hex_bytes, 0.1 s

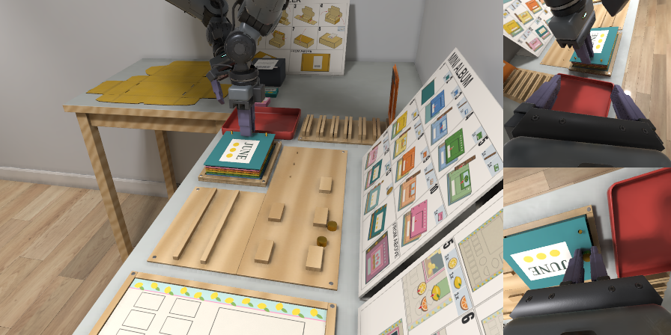R -32 412 873, 1 100 0, 30 -1 95, 17. L -60 356 1004, 23 55 -80, -91 40 2, 94. Base. Camera 463, -3 52 86, 100 5 0

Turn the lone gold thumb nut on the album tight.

8098077FE81580E91BFFF800800800800800800000800800800
